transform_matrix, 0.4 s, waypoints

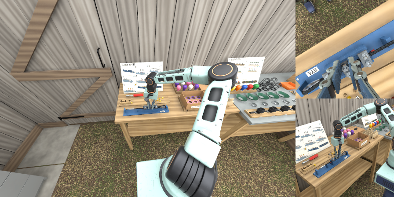R 509 42 81, 1 1 -100, 28 96 1, 18. Base. Camera 0 126 725, 68 -8 -73, -12 -99 0
matrix: -0.959 0.284 0.009 0.509 0.284 0.959 0.006 0.042 -0.007 0.008 -1.000 0.081; gripper: 0.018
base: 0.000 0.000 0.000

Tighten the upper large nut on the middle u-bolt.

matrix: -0.837 -0.548 0.006 0.510 -0.548 0.837 -0.001 0.035 -0.004 -0.004 -1.000 0.082
